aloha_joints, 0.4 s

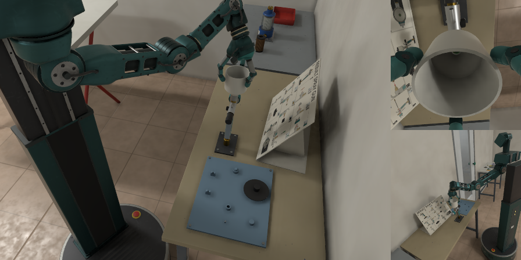R joints -86 67 49 -43 -111 -104, 187 571 1097, 0 0 -100, -99 12 0, 85, tips 0 -50 152, 45 26 152, -43 25 153. Torso joints 718. Base. Camera 718 -205 1735, -49 52 -70, 71 70 2
[-1.505, 1.163, 0.847, -0.753, -1.933, -1.824, 0.58, 0.000, -0.050, 0.152, 0.045, 0.026, 0.152, -0.043, 0.025, 0.153, 0.718, 0.000, 0.000, 0.000]

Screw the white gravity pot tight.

[-1.466, 0.969, 1.293, -0.440, -1.685, -2.610, 0.60, 0.000, -0.052, 0.152, 0.046, 0.027, 0.152, -0.045, 0.025, 0.153, 0.718, 0.000, 0.000, -0.001]
